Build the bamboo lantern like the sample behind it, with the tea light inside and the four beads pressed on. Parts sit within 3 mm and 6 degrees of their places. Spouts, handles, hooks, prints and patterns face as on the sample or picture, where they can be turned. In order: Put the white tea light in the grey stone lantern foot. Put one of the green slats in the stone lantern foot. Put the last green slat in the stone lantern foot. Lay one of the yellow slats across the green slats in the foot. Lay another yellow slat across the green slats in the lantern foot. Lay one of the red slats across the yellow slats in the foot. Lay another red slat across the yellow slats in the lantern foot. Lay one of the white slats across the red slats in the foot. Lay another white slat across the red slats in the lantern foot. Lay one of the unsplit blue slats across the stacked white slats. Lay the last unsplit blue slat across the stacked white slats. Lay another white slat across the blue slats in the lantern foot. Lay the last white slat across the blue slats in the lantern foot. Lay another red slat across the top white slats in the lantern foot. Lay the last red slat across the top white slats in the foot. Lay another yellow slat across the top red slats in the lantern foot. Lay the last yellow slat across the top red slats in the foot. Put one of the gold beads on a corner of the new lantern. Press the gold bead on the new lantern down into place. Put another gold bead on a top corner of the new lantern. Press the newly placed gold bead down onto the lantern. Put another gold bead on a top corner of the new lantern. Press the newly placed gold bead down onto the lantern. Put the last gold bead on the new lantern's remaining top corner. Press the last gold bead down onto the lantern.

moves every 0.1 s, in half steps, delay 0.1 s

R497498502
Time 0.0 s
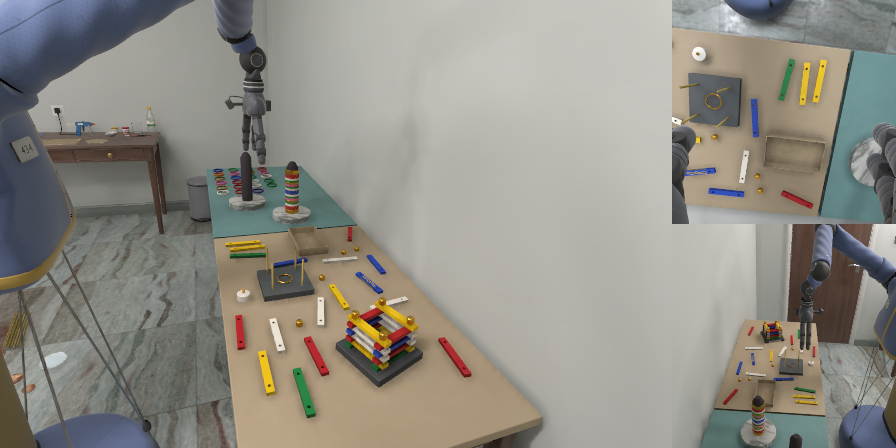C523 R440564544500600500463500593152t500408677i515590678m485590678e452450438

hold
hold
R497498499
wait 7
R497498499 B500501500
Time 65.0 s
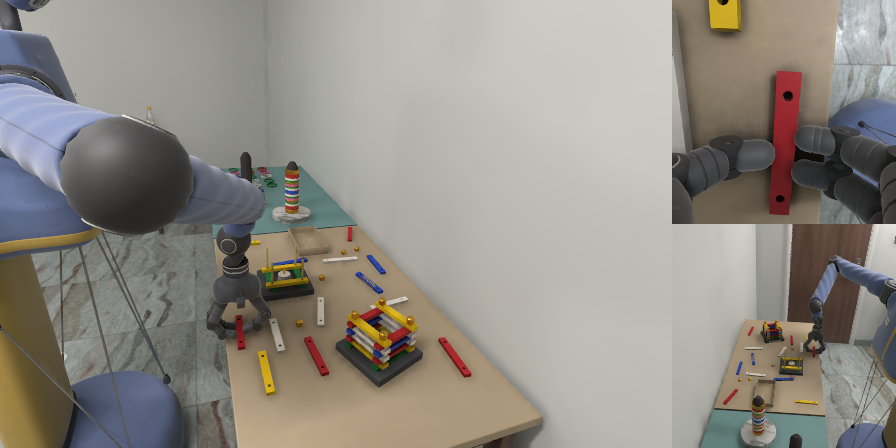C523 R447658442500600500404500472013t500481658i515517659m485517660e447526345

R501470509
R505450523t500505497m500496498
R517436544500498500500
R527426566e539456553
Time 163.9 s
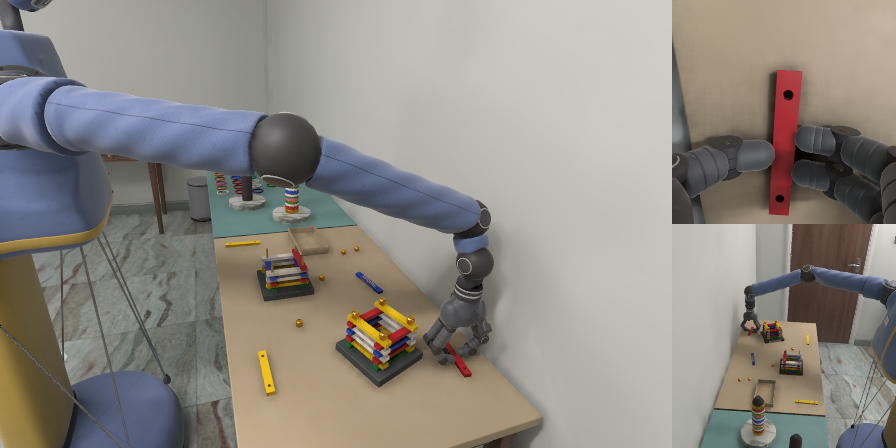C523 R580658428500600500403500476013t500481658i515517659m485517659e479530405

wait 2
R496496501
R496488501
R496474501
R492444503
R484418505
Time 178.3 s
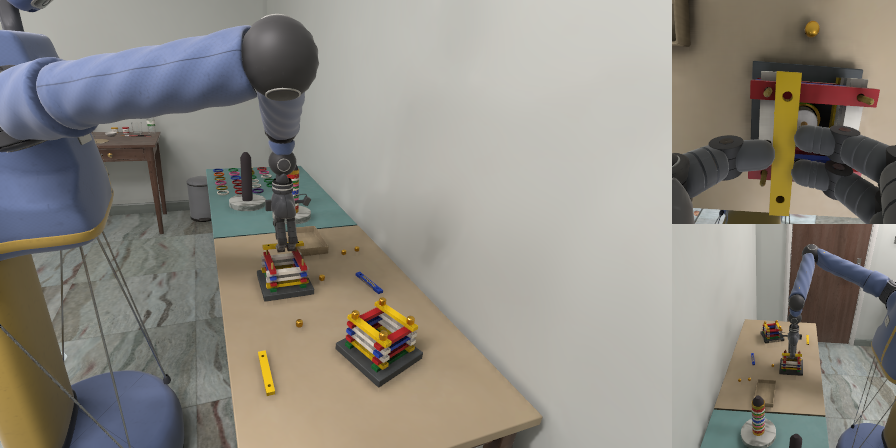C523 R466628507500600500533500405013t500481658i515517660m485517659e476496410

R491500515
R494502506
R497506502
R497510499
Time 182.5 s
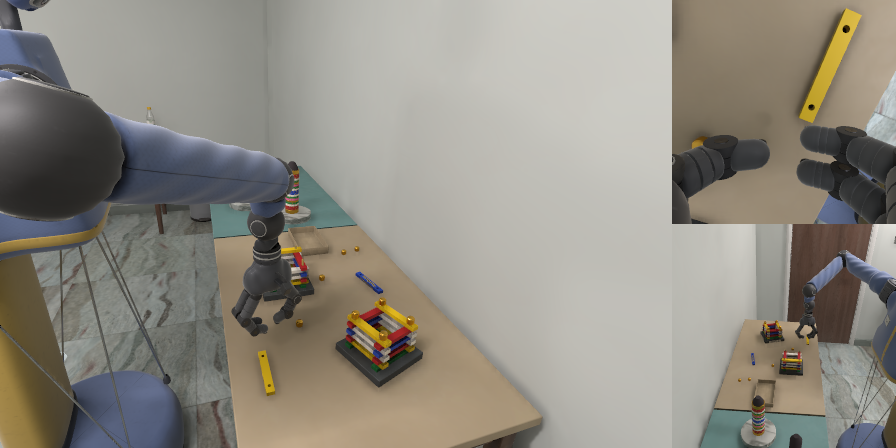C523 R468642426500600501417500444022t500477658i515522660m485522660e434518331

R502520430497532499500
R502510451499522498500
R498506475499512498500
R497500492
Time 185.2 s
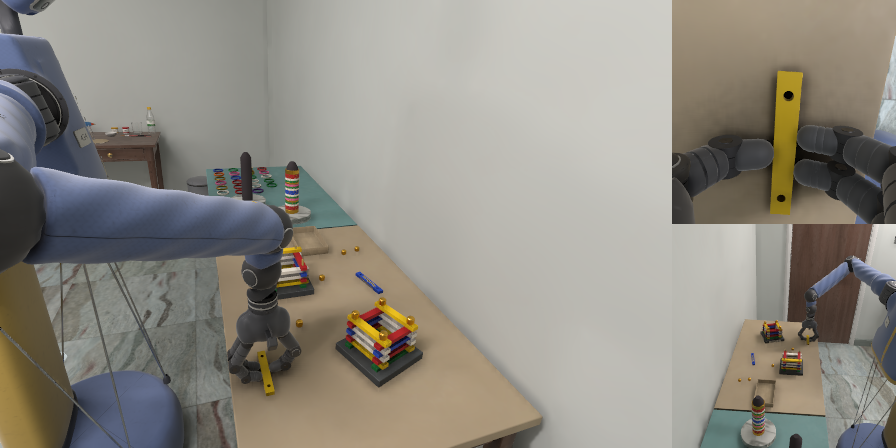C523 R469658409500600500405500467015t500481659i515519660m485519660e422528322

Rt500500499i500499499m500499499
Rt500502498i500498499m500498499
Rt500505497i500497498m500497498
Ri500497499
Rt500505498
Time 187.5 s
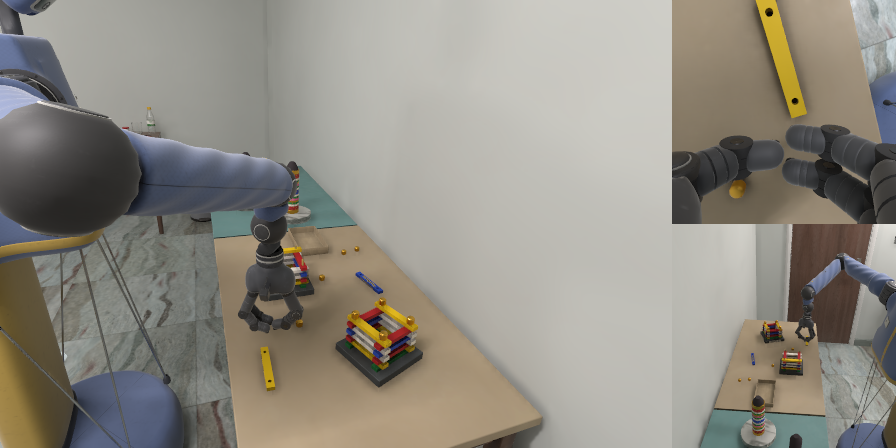C523 R469644431500600500400500508000t500489659i515510660m485509660e438522335

Rt500502499i500498499m500498499
R497490492500494500500t500499499i500500499m500500499
R497482478500486500500t500494500i500506500m500507500
R497490452500474500500t500488501i500512501m500513501
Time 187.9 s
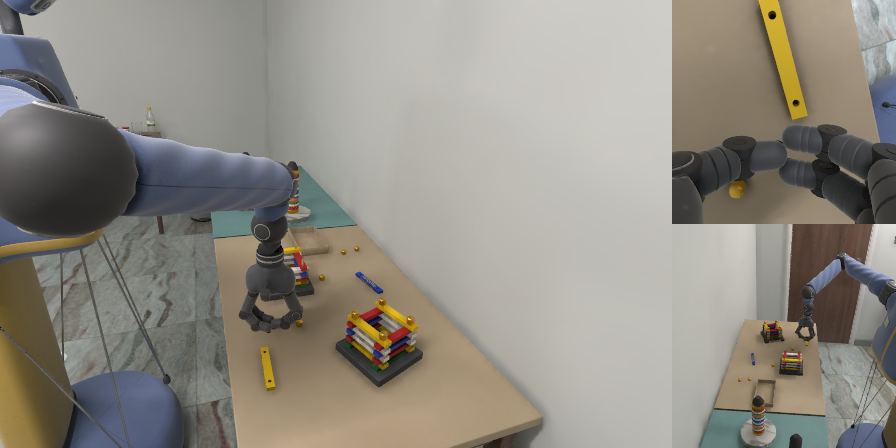C523 R470643430500600500400500504000t500490658i515508659m485507659e437522335

R498512427500460500500t500487501i500513501m500514501
R498522425500456500500
R498518442500466500500t500496500
R498510468499480498500
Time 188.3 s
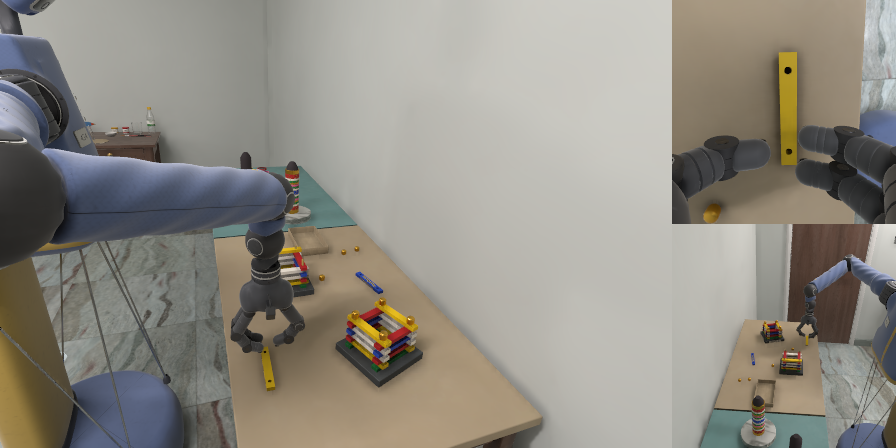C523 R469646415500600501403500477021t500477659i515521660m485521660e426526325

R498502489
hold
R498496501
R497496499500500500500
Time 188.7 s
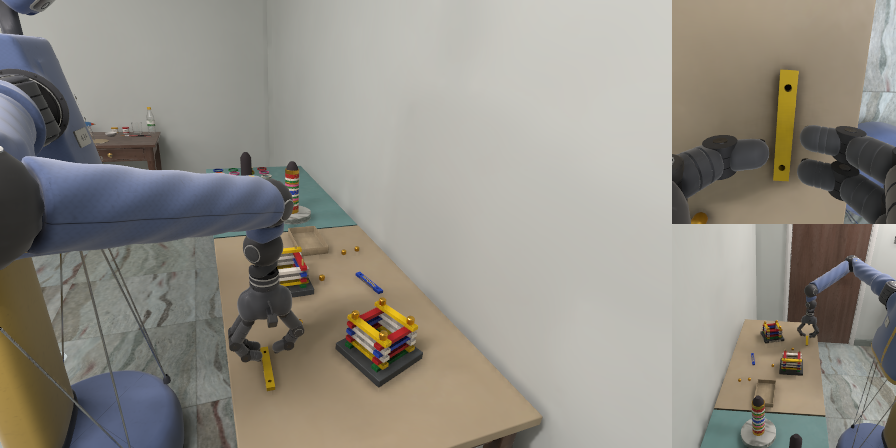C523 R469647413500600500404500471023t500476659i515522660m485522660e422527322

hold
R498502501
R498516501
R496530501
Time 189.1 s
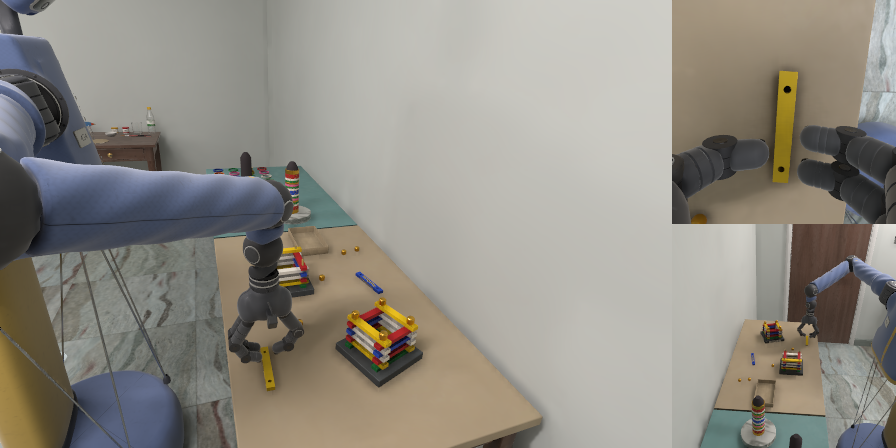C523 R470648412500600500404500471023t500476659i515522660m485522660e422527322

R496540501
R497542499
R498530501e510502508
R497516502e505500504
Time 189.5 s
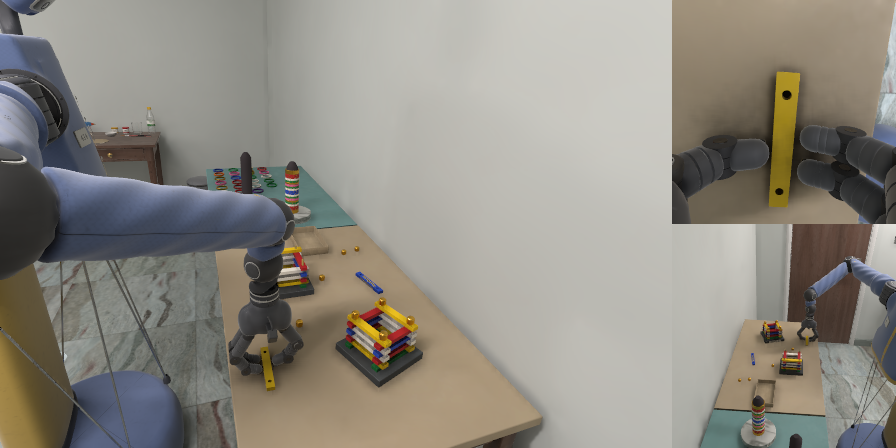C523 R469657412500600500404500471023t500476659i515522660m485522660e424529324

R497504502
R497500499
R497500499
hold
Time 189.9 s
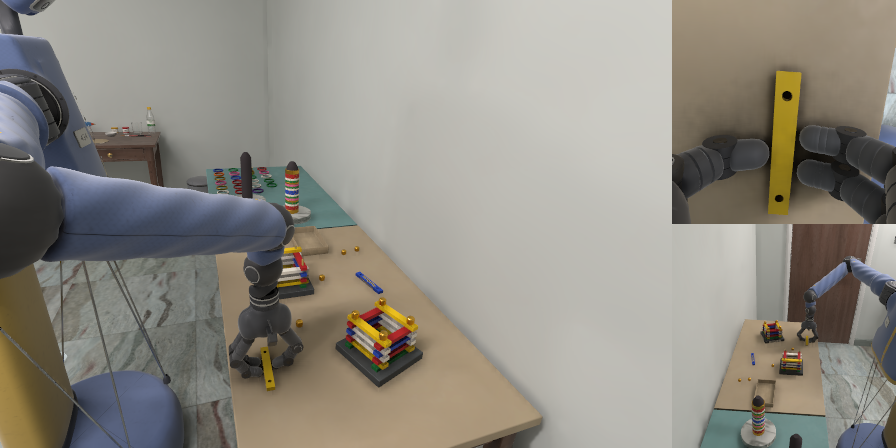C523 R469658412500600500404500471023t500476658i515522660m485522660e425528324

Rt500506500i500496500m500495500
hold
Ri500495500
Rt500498500i500499500m500499500
Rt500500499
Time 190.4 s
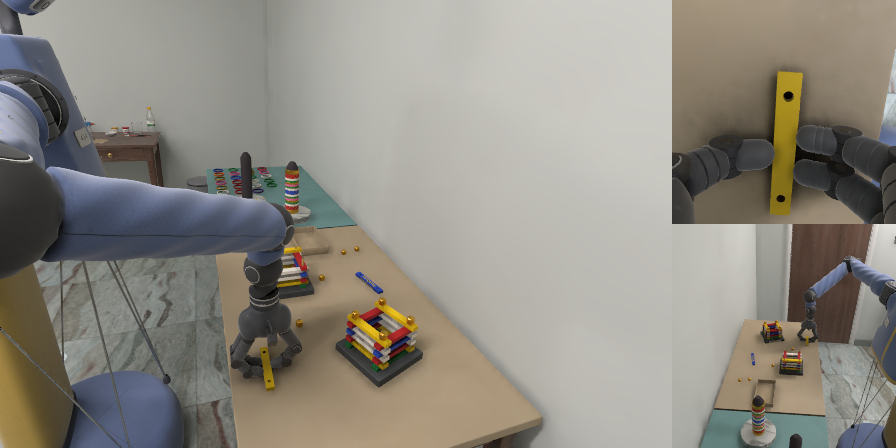C523 R469658412500600500404500471015t500481659i515518660m485519660e425528324

Rt500502498i500499499m500498499
Rt500504498i500498499m500497499
hold
Rt500504499i500497499m500497499
hold
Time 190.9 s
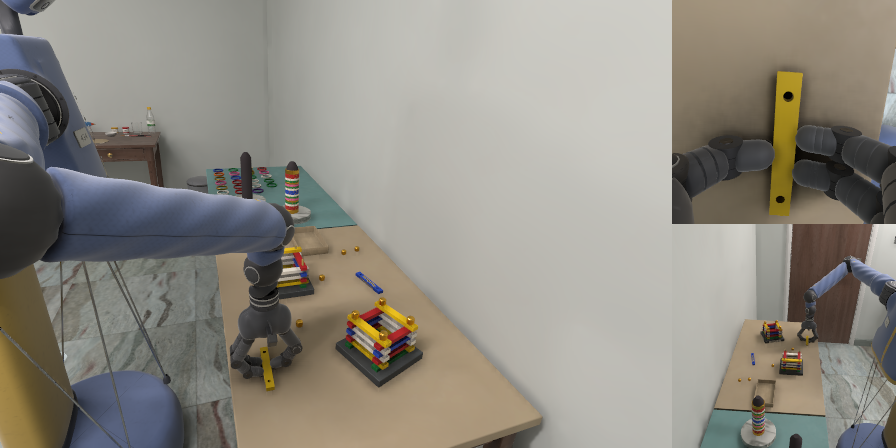C523 R469658412500600500404500471014t500481657i515518659m485518659e425528324

hold
Rm500497499
R498496501i500496499
R497488502
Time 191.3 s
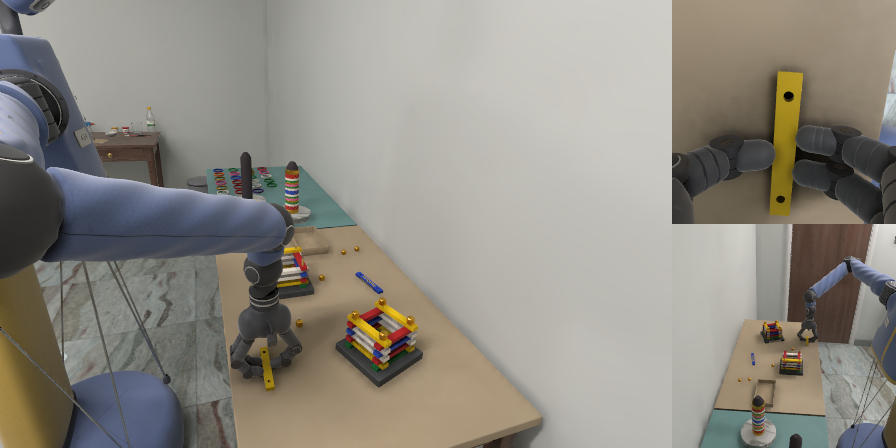C523 R469658412500600500404500471014t500481658i515518659m485518659e425528324

R497478507500502500500
R497466521500510500500
R497458540500520500500
R500456562500532500500
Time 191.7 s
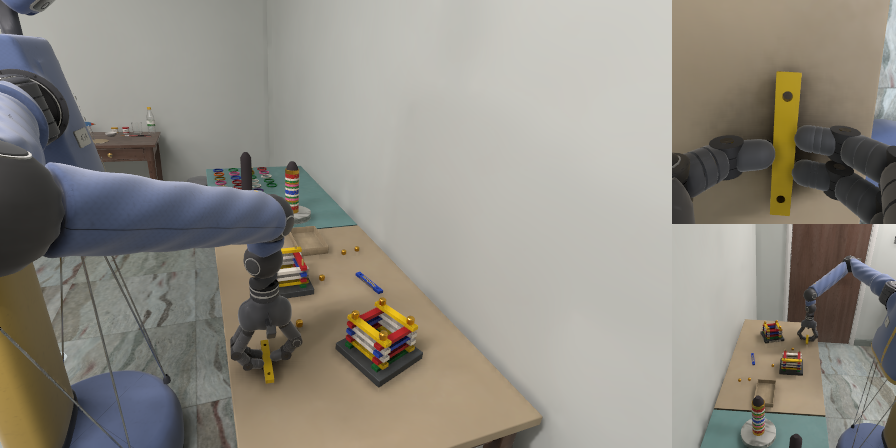C523 R469652417500600501402501479014t500481658i515518659m485518659e427527326

R498458578498542501500e560478552
R500460584498544501500e565472556
R498460585500544500500e561476560
R496462586500546500500e558478560
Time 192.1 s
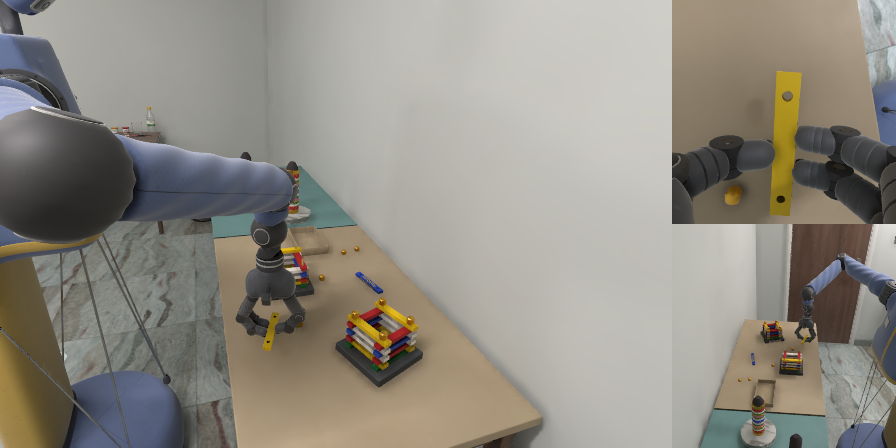C523 R470644431500600500400500506014t500481658i515517659m485518659e437523334

R497464583500546500500e555480562
R500458584501546502500e552478561
R498460585501546502500e549476561
R498464585500544500500e549478564
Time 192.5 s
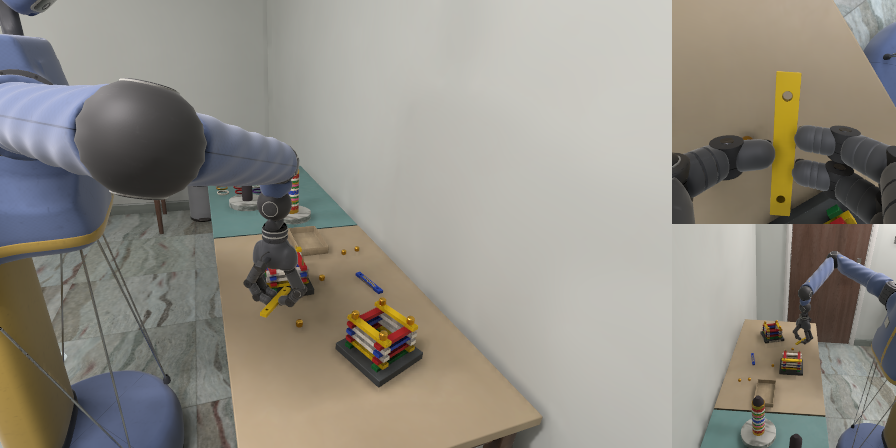C523 R470636452500600500410500544014t500481658i515517659m485518659e453516352

R498462585500544500500e545478566
R498462585500546500500e543476570
R498464585500546500500e540460576
R499470587500546500500e538452580
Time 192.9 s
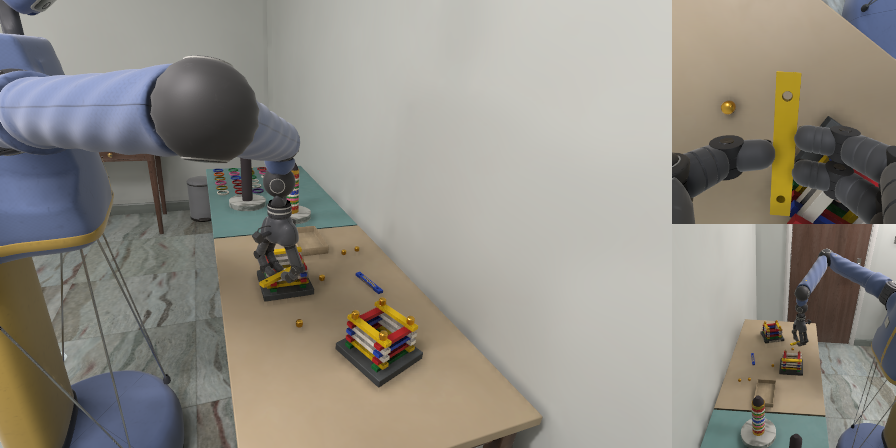C523 R470630468500600499427501568014t500481658i515517659m485518659e461511365

R499478587502546499500e534470578
R496490586503546501500e531488577
R498498578501544502500e529502574
R499506560500534500500e523510554
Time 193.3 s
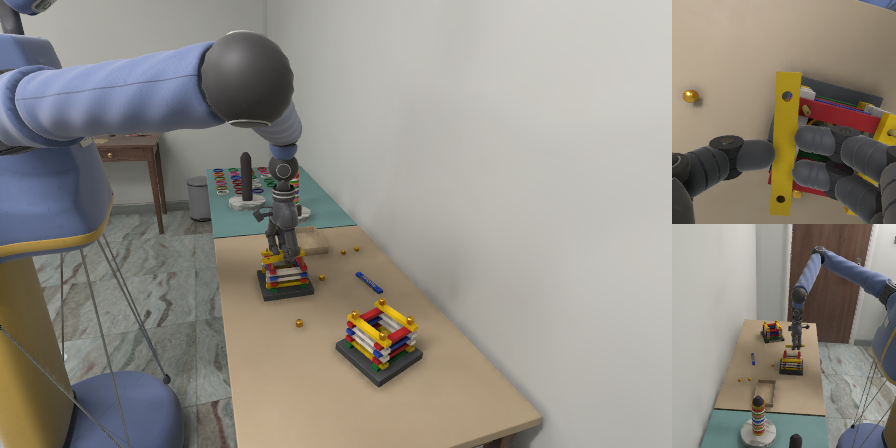C523 R470626486500600499454500589014t500481658i515517659m485518659e469504384

R497508540502520499500e514514532
R496504519502510499500e506510513
hold
hold
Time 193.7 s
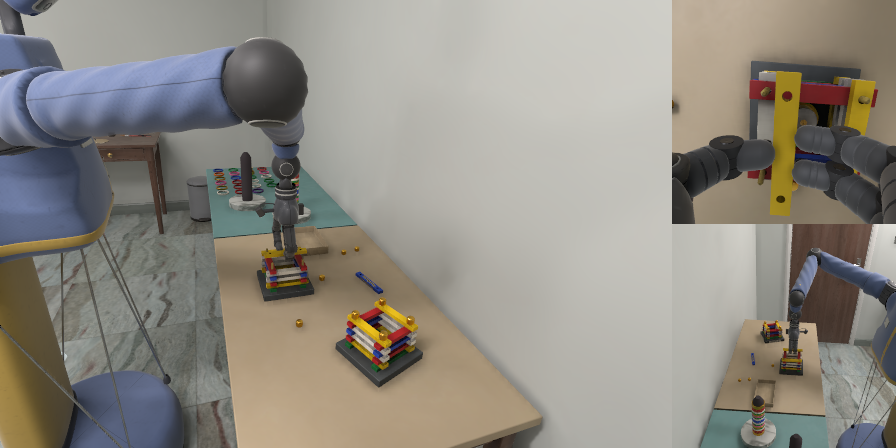C523 R470628494500600499467501595014t500481658i515517659m485518659e473505393

R499498498
R506500487
R511504476
R508504476500502500500
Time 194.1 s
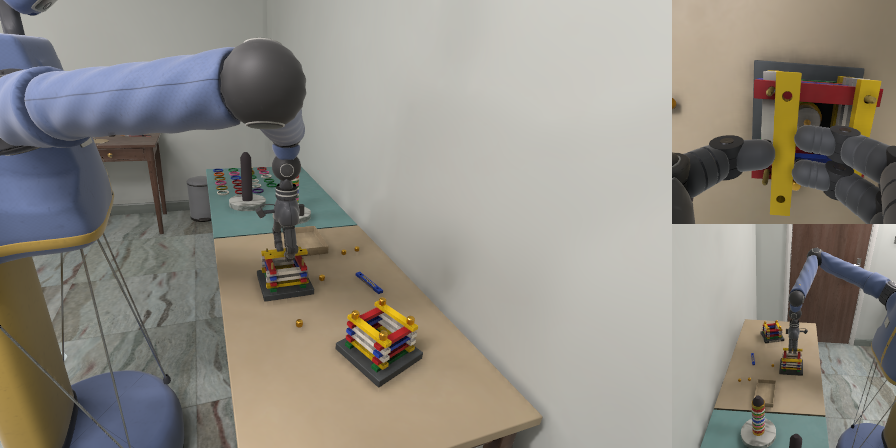C523 R471628492500600500467500594014t500481658i515517659m485518659e473505392

R505504485
R501504494
R498504501
R497506502
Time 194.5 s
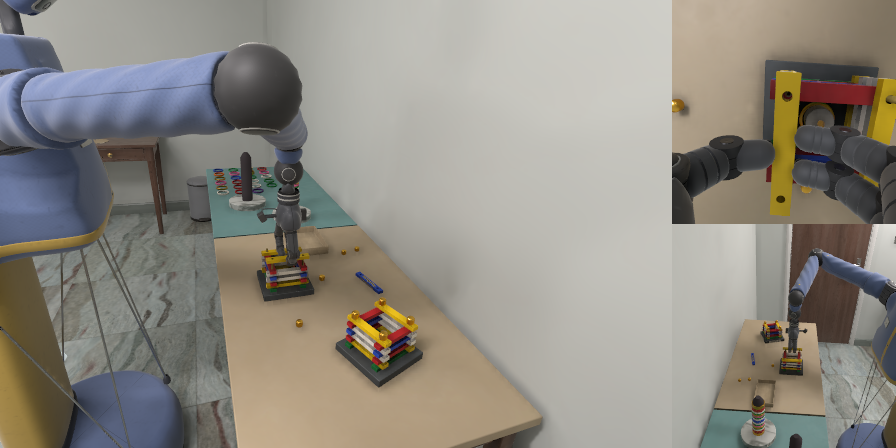C523 R473630489500600500468500595014t500481658i515517659m485518659e472507388

R498508501
R498514501
R498516501
R497516499
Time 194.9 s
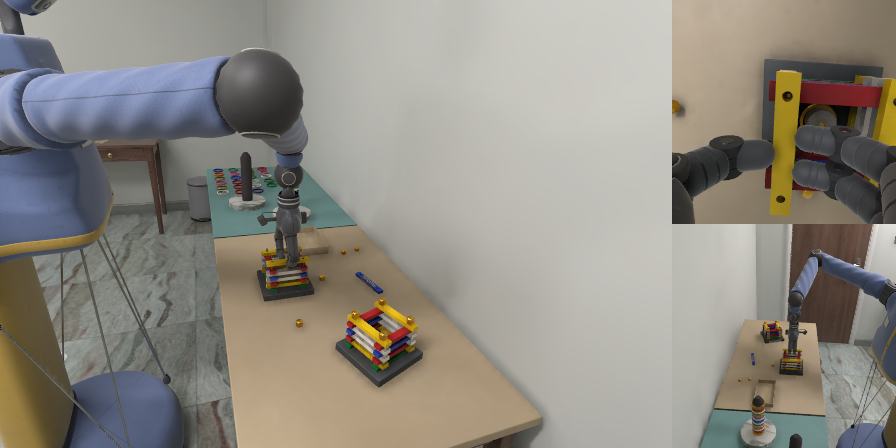C523 R473633489500600500468500595014t500481658i515517659m485518659e472508389

R497512499
Re499502496
R498500501
hold
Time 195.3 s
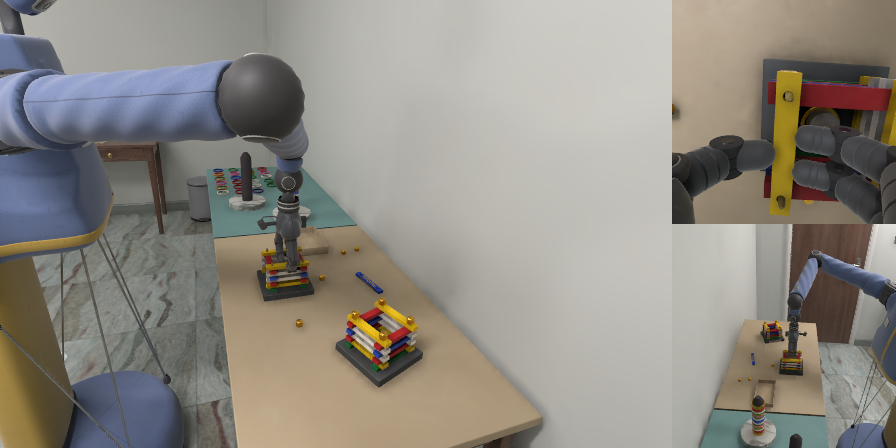C523 R473635489500600500468500595014t500481658i515518659m485518659e473510389

hold
Ri500497499
Rt500501500i500499500m500499500
Rt500499500i500501500m500501500
Rt500498500i500502500m500502500
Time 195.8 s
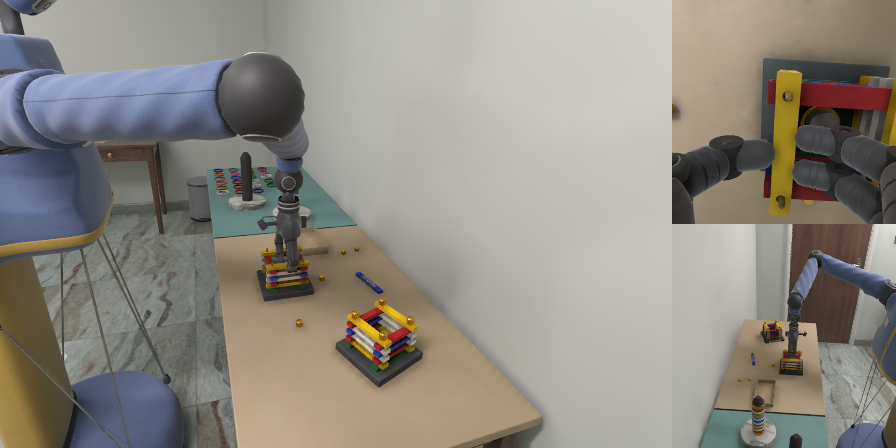C523 R473635489500600500468500595014t500481658i515518660m485518660e473509389

Rt500497500i500503500m500503500
hold
Rt500498500
Ri500501500m500501500
R496494501t500499500i500501500
